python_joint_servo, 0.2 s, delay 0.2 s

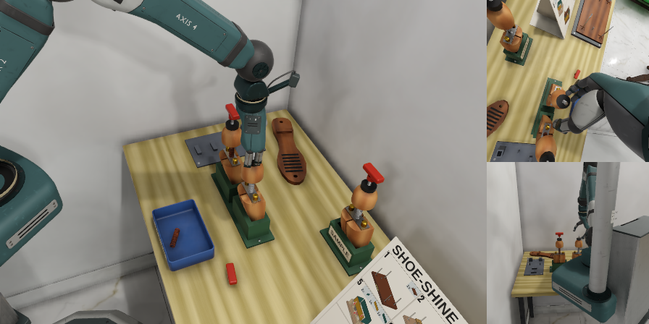R joints 43 34 96 50 114, 477 -349 1054, 55 25 -80, -73 -32 -60, 59, tips 15 17 125, 22 92 126, 1 89 128. Torso joints 742. Base. Camera -187 -633 1687, 65 31 -69, 46 -89 4
arm.servo_j([0.742, 0.589, 1.675, 0.880, 1.983])
arm.gripper.move(0.059)
arm.move_thumb(0.015, 0.017, 0.125)
arm.move_index(0.022, 0.092, 0.126)
arm.move_middle(0.001, 0.089, 0.128)
torso.move(0.742)
base.move(0.000, 0.000, 0.000)

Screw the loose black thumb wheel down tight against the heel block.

arm.servo_j([0.743, 0.591, 1.675, 0.880, 1.982])
arm.gripper.move(0.045)
arm.move_index(0.021, 0.077, 0.126)
arm.move_middle(0.004, 0.077, 0.126)
